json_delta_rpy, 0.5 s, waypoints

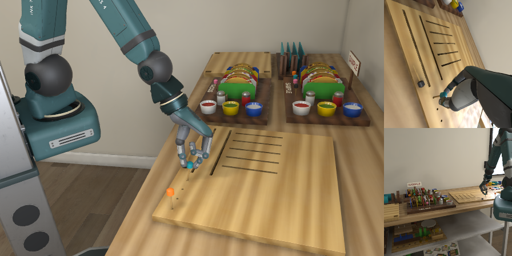R 267 -342 66, -33 -9 -94, 83 -50 -24, 4, tips 15 33 125, 15 61 126, 7 44 72. Base. Camera -62 -893 495, 47 75 -46, 83 -55 -6

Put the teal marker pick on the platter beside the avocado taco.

{"arm": {"position": {"x": 5.3, "y": -0.2, "z": 29.2}, "rotation": {"roll": 0.0, "pitch": -0.1, "yaw": 0.5}, "grip": 0.00, "thumb": {"thumb_x": 0.1, "thumb_y": 3.1, "thumb_z": -0.1}, "index": {"index_x": 0.0, "index_y": -2.6, "index_z": -0.8}, "middle": {"middle_x": -0.1, "middle_y": -0.1, "middle_z": -0.5}}}
